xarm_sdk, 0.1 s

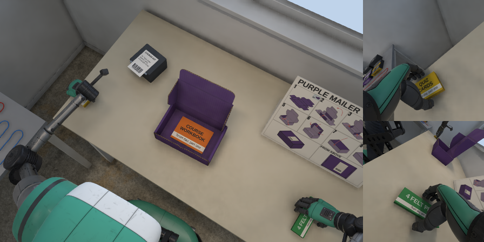R 426 -533 18, 0 1 -100, 17 98 0, 77, tips 15 0 125, 21 92 125, 4 92 125, -12 92 122, -28 94 107. L 480 484 21, 1 2 -100, -19 -98 -2, 72, tips 15 -5 124, 21 -92 126, 4 -92 125, -13 -93 121, -27 -94 107. Base. Camera 161 -154 1197, 31 17 -93, 45 -89 -1
right.set_servo_cartesian([426.5, -532.7, 17.7, 179.7, -0.3, 170.0])
right.set_gripper_position(684)
right.move_thumb(15.1, -0.4, 124.7)
right.move_index(20.5, 92.0, 125.2)
right.move_middle(3.9, 91.7, 125.3)
right.move_ring(-12.4, 92.4, 121.7)
right.move_little(-27.7, 94.2, 107.4)
left.set_servo_cartesian([479.6, 483.9, 21.2, -178.9, -0.4, -10.8])
left.set_gripper_position(638)
left.move_thumb(15.1, -4.6, 124.4)
left.move_index(20.7, -91.5, 125.6)
left.move_middle(4.2, -91.9, 125.4)
left.move_ring(-12.5, -93.1, 121.5)
left.move_little(-27.3, -94.4, 107.1)
base.move(0.0, 0.0, 0.0)

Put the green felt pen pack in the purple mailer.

right.set_servo_cartesian([426.7, -532.7, 13.3, 179.8, -0.3, 170.0])
right.set_gripper_position(664)
right.move_thumb(15.1, 0.6, 124.7)
right.move_index(20.5, 90.0, 125.2)
right.move_middle(3.8, 91.0, 125.4)
right.move_ring(-12.4, 92.1, 121.7)
right.move_little(-27.8, 93.7, 107.6)
left.set_servo_cartesian([479.8, 483.9, 15.9, -178.8, -0.5, -10.8])
left.set_gripper_position(671)
left.move_thumb(15.2, -1.5, 124.0)
left.move_index(20.6, -92.5, 125.3)
left.move_middle(4.3, -92.7, 125.4)
left.move_ring(-12.6, -93.2, 121.5)
left.move_little(-27.3, -94.6, 107.7)
